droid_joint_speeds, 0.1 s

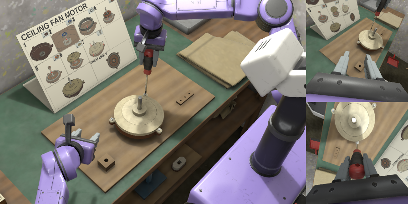R joints 131 32 49 85 96 95 -115, 558 -203 1047, 1 -3 -100, 83 55 -1, 33. L joints 74 77 106 127 91 45 -29, 483 132 1026, 40 -73 -56, -88 -48 1, 42. Torso joints 730. Base. Camera -27 532 1924, 39 -53 -75, -74 -66 8

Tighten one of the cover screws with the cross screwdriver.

[-0.02, 0.00, 0.00, 0.01, 0.00, -0.02, 0.02, 1.00, 0.00, 0.00, 0.00, -0.01, 0.01, 0.00, -0.01, 0.56, 0.000, 0.000, 0.000, 0.00]
